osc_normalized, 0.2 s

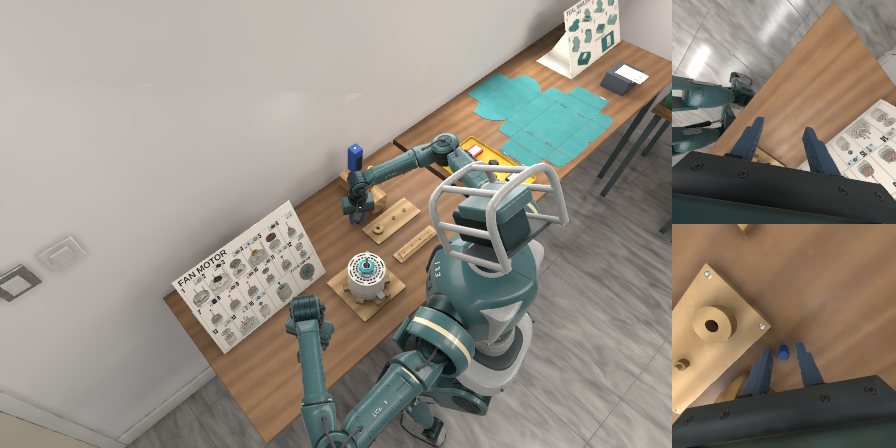R 512 -188 798, 0 0 -100, 71 71 0, 33. L 321 329 996, 0 0 -100, 97 25 0, 55. Base. Camera -11 625 2147, 35 -46 -82, -83 -56 -4

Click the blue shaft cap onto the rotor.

[0.000, 0.000, 0.000, 0.000, 0.000, -0.007, 0.98, 0.000, 0.000, 0.000, 0.000, 0.000, 0.000, 0.01, 0.000, 0.000, 0.000]
